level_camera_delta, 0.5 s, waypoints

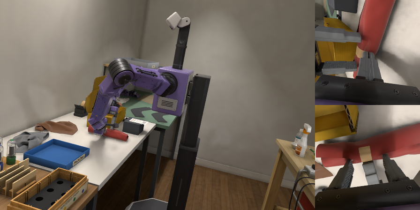R -229 491 1416, -5 95 -30, 99 0 -17, 68. L -234 511 1386, 3 54 84, -9 84 -54, 2. Base. Camera 554, 4 22 98, 99 -17 0

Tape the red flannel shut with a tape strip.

R500502500500500500501 L500502502500500500501 B500500501
